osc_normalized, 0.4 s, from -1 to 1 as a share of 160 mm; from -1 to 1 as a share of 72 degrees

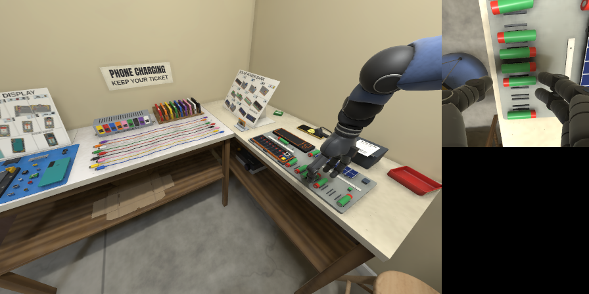R 627 -167 63, 1 0 -100, 70 -72 1, 72, tips 0 -49 177, 15 45 178, -15 45 178. Camera 136 29 475, 74 31 -60, 38 -92 0

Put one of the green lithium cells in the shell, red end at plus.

[-0.152, -0.224, -0.008, -0.003, 0.000, -0.017, 0.12, 0.000, 0.025, 0.000, 0.000, 0.014, 0.000, 0.000, 0.008, -0.006]
